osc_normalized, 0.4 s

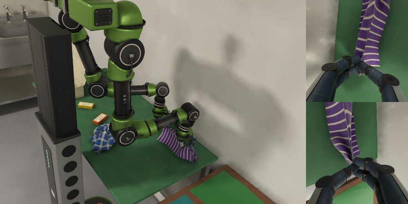R 481 -279 121, 50 0 -86, 86 -4 50, 0, tips 0 -5 144, 12 2 145, -12 -2 145. L 490 -75 121, 45 -13 -88, -89 -5 -44, 0, tips 0 8 145, 12 -2 147, -12 -3 146. Base. Camera -432 -1029 1071, 55 65 -52, 80 -60 9

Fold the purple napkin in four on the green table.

[-0.030, 0.087, 0.171, 0.033, -0.091, -0.040, 1.00, 0.000, 0.000, 0.000, 0.000, 0.000, 0.000, 0.000, 0.000, 0.000, 0.000, 0.080, 0.168, 0.041, -0.150, -0.049, 1.00, 0.000, 0.000, 0.000, 0.000, 0.000, 0.000, 0.000, 0.000, 0.000, 0.000, 0.000, 0.000]
